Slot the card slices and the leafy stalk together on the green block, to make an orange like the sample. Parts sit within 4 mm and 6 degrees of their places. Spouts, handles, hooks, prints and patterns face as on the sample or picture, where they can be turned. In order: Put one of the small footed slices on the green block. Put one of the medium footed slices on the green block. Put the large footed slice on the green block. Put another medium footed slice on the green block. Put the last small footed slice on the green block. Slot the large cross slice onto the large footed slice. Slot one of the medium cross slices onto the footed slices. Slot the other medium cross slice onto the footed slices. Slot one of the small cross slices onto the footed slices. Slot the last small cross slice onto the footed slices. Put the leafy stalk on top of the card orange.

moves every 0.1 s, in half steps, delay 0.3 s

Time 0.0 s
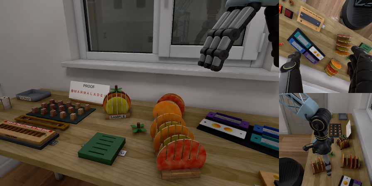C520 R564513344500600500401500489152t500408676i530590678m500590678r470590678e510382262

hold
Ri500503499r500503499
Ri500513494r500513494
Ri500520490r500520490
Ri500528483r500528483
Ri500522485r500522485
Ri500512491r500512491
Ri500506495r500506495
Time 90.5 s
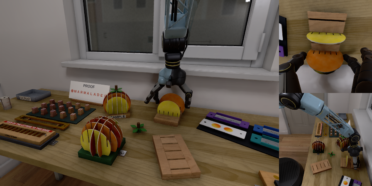C520 R538572419508598518407500538117t500427676i530612667m500567678r470612667e513432318

R497450498
R489438492
R482428484e494442471
R470420473500502500500
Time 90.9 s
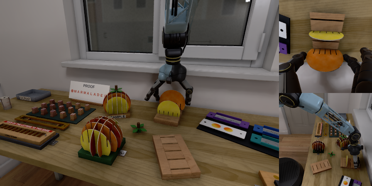C520 R538567419508598518407500538117t500427676i530611667m500567678r470611667e513429317

R462418464500506500500
R449424457500518500500
R441436451499530502500
R440452450499538502500
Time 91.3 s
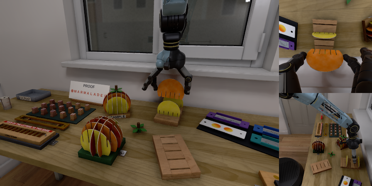C520 R534552415508598519408500539117t500427676i530611667m500567678r470611667e511417312

R441466449499538502500
R441480449498538499500
R441490449498538499500
R440496450498538499500
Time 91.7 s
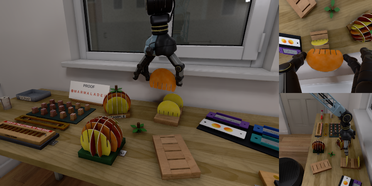C520 R522540405512598517418500558117t500427676i530611667m500567678r470611667e500398307

R441498449498538499500
R441498449498538499500
R440500450500538500500e439470502
R440500450499538502500
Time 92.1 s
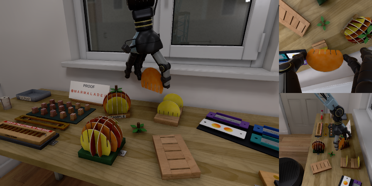C520 R511538395516598514434500575117t500427676i530611667m500567678r470611667e485387307

R442500447497538500500
R440498450498538499500
R440500450498536499500
R441500449500536500500
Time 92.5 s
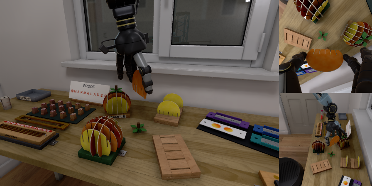C520 R498538383519598509461500592117t500427676i530611667m500567678r470611667e471380308

R442502447500538500500
R441504449498538499500
R441506451498538499500
R443508453498536499500
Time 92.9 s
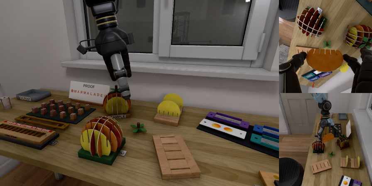C520 R486538372521598503487499599117t500427676i530611667m500567678r470611667e458375308

R446512452498534499500
R451518459499530502500
R462520467499524502500
R477522478500516500500
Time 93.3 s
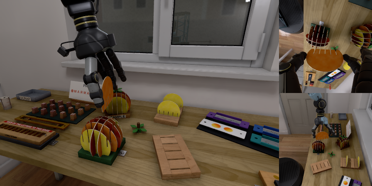C520 R474539362522597497514500599117t500427676i530611667m500567678r470611667e446372308

R485522486498510499500
R494516495
hold
hold
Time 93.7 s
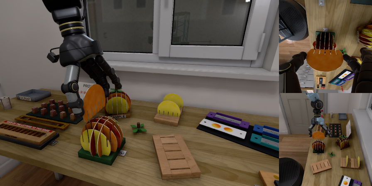C520 R467543356521598494529499596117t500427676i530611667m500567678r470611667e440372310

R500498500
hold
hold
R499502502499500502500t500508501m500488501
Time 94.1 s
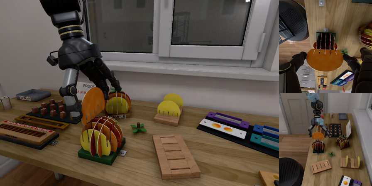C520 R467545355521597493530500595117t500427676i530611667m500567678r470611667e439373311

R498506503t500513501i500496502m500480500r500497502
R499508502t500517501i500492505m500474500r500492505
R498510499t500517501i500492505r500492505
R498514499t500518501i500492504m500474500r500492505e508510513
R500522500i500492504r500492504e507514518
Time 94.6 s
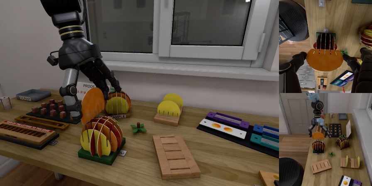C520 R466545356521598493530501595115t500428676i530610668m500566678r470611668e440374312

R502524501i500493504
R500524500
R498524499t500517501i500497502r500496502
R500526500
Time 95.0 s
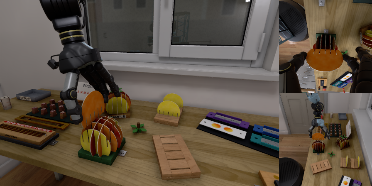C520 R466548356521598492530501595114t500428676i530600673m500566678r470601674e441376314

R500522500
R500516500
hold
hold
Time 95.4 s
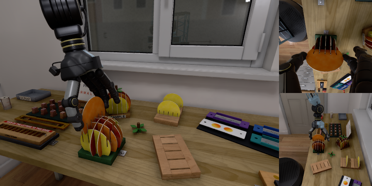C520 R466553356521598492530501595114t500428676i530596676m500566678r470595676e440379318

hold
R500508500
R500518500
R500524500
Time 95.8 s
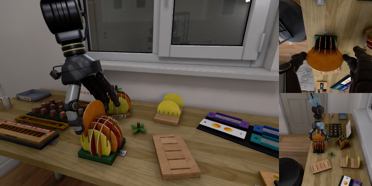C520 R466555356521598492530501595114t500428676i530595676m500566678r470594677e440381320

R500524500
R500522500
R500522500
R500520500
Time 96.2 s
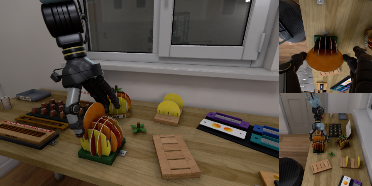C520 R466558356521598492530501595114t500428676i530595676m500566678r470594677e439383322

R500514500
R500506500
R500502500
hold
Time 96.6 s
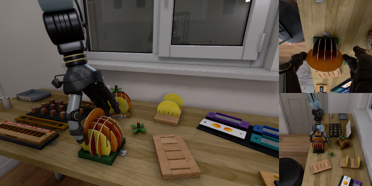C520 R466562356521598492530501595114t500428676i530595676m500566678r470594677e439386326

hold
R500510500
R500520500
R500526500
R500526500
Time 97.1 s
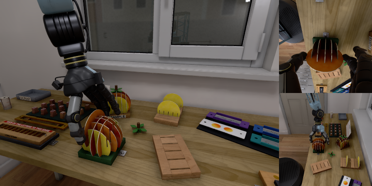C520 R466563356521598493530501595114t500428676i530595676m500566678r470594677e438386326

R500522500
R500516500
R500510500
hold
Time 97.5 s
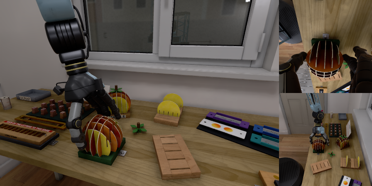C520 R466568356521598493530501595114t500428676i530595676m500566678r470594677e438390330

hold
R500502500t500509501m500487501
R500500500t500501500m500500501
Rt500499500m500501500
R500500500
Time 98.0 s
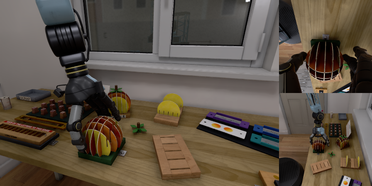C520 R466570356521598493530501595115t500428676i530595676m500566678r470594677e437392331

Rt500499501m500500499
R500496500m500501500
R500484500t500495501i500502499m500505500r500502499
R500466500t500491500i500515492m500510500r500516492
R500438500i500517490r500519489
R503418502500498500500i500516490r500518489
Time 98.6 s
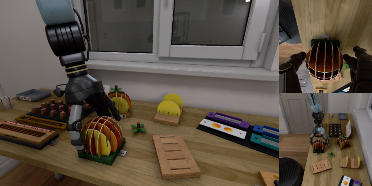C520 R466569356521598493530501595120t500425676i530595676m500569678r470594677e437391331

R519414514499488502500t500499500i500514490m500502500r500513491
R540424527498476503500t500501500i500513490r500512491
R556446539495466506500t500502500r500508493
R561466543497462508500t500502500
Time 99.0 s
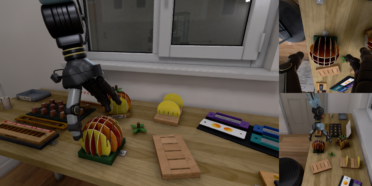C520 R467556356521598493529500596138t500417676i530613666m500578678r470614666e439382322

R562482541497462508500t500502500i500502498r500503497e583506479
R561490543498462506500r500505496e579512484
R561494543498462506500i500501499e576516489
R562496544498462506500r500504497
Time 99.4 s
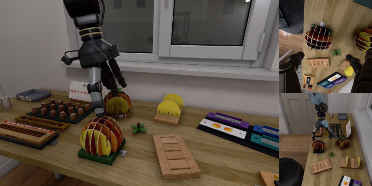C520 R478545364518598496504503600137t500419676i530623658m500579678r470621661e451376312

R562498544498462506500r500501499
R561500543500462507500
R561500543500462507500
R561500543498462506500
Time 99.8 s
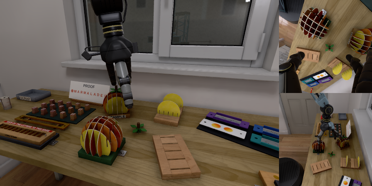C520 R490544373515599498477505597136t500420676i530624657m500579678r470626656e467380310

R562500544498462506500r500502498
R561502543498462506500
R561502543500462507500
R561504543501460506500
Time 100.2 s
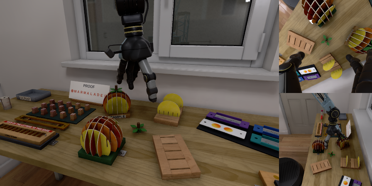C520 R503544382511599500450505587136t500420676i530624657m500579678r470623659e482386308

R561506543499462504500
R561508543498462506500
R559512544498462506500
R556516542498464506500e555566503
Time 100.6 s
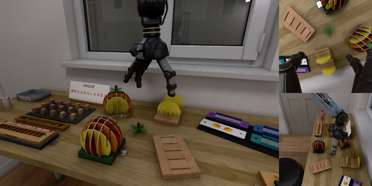C520 R515544391506600501428504569136t500420676i530624657m500579678r470623659e496395307

R548522536499468504500
R541528528500474503500
R527530518502484501500
R512526511500492500500
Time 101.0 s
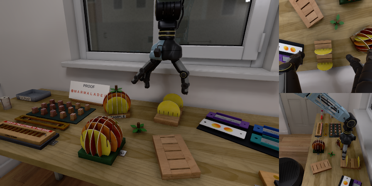C520 R527547400501600500412501548136t500420676i530624657m500579678r470623659e508408308

R502516504
hold
hold
hold
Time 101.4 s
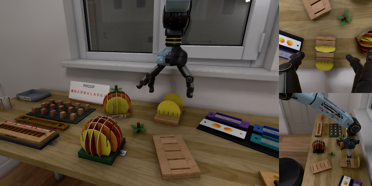C520 R532553403500600499407500538136t500420676i530624657m500579678r470623659e513418310

R499514502t500501500m500497500r500502498
R500530500t500505500m500494500
R500550500t500508500m500491500
R500562500t500510499m500490500
